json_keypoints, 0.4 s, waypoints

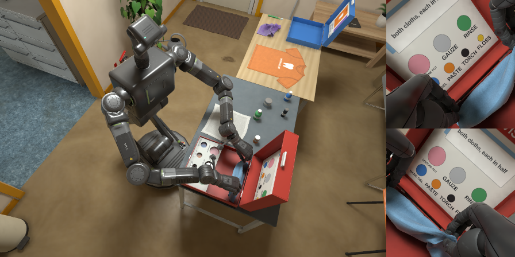R 649 -69 852, 24 15 -96, 83 48 28, 0, tips 16 41 122, 20 56 125, 4 56 125, -13 52 122, -28 54 109. L 617 102 837, 29 0 -96, -96 -2 -29, 0, tips 14 -38 125, 21 -50 126, 4 -48 126, -13 -47 121, -28 -49 110. Base. Camera 657 -475 1949, -30 43 -85, 78 62 3
{"right": {"points": [619.9, -86.7, 966.7, 640.6, -73.9, 848.8, 657.2, -64.3, 854.4], "thumb": [15.6, 41.5, 122.3], "index": [20.5, 56.0, 124.7], "middle": [4.1, 55.9, 124.6], "ring": [-12.7, 52.2, 121.9], "little": [-27.6, 54.3, 109.3]}, "left": {"points": [582.1, 101.6, 951.6, 607.4, 101.8, 833.8, 626.5, 102.1, 839.7], "thumb": [14.4, -38.2, 125.1], "index": [21.0, -50.5, 125.7], "middle": [4.4, -48.1, 125.7], "ring": [-12.7, -47.3, 121.4], "little": [-27.7, -48.7, 109.6]}, "base": [0.0, 0.0, 0.000]}

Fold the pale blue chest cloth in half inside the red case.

{"right": {"points": [608.7, -89.2, 960.7, 632.1, -75.5, 843.4, 648.6, -66.0, 849.6], "thumb": [15.9, 45.2, 121.1], "index": [20.3, 52.9, 123.7], "middle": [4.2, 55.8, 124.4], "ring": [-12.7, 52.1, 121.9], "little": [-27.5, 54.3, 109.3]}, "left": {"points": [573.6, 99.7, 947.1, 601.5, 100.8, 829.9, 621.1, 101.1, 836.4], "thumb": [15.8, -51.5, 120.8], "index": [20.1, -42.3, 122.6], "middle": [4.7, -43.7, 123.4], "little": [-27.6, -48.7, 109.6]}, "base": [-0.1, 0.0, 0.000]}
